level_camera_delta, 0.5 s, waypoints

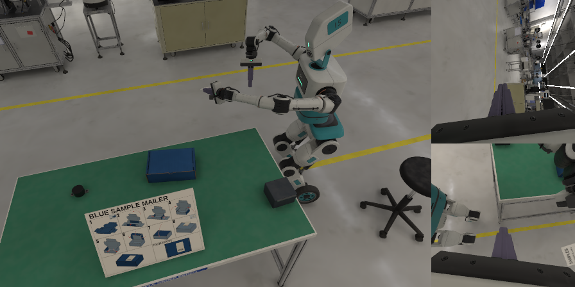R 206 993 1464, 0 90 -43, -100 0 0, 0. L -78 1010 1440, -56 37 74, -23 -93 29, 0. Base. Camera 1182, -1 72 69, 100 1 0

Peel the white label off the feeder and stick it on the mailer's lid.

R500500500500500500501 L500500500500500500499 B482503326
